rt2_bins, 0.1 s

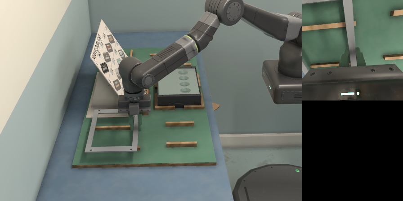R 706 340 62, 0 0 -100, -100 0 0, 16. Base. Camera 618 1711 932, 2 -87 -49, -100 -1 -3

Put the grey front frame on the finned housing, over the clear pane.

0 122 129 134 128 128 128 255 128 128 128
